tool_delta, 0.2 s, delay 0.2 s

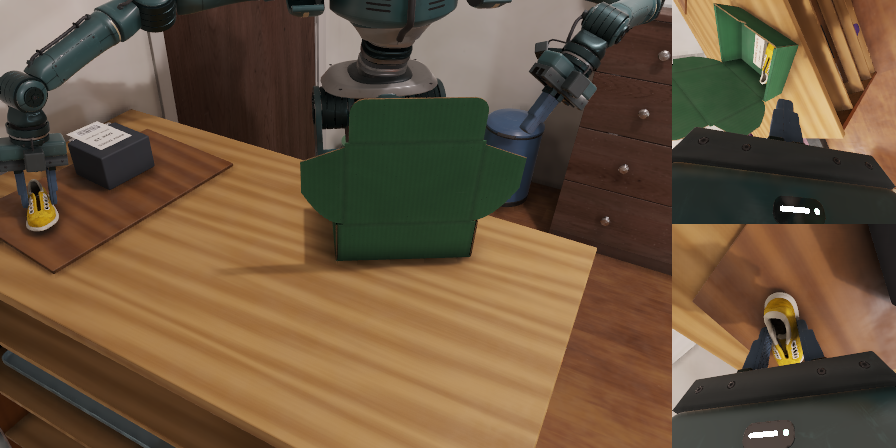R -557 618 909, -11 99 -11, 86 15 50, 37. L 351 472 940, -56 76 -32, 78 62 11, 0. Base. Camera 653, 1 59 80, 100 -1 0

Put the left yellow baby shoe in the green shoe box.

R492494418500500501498 L500500500500500500500 B500500500
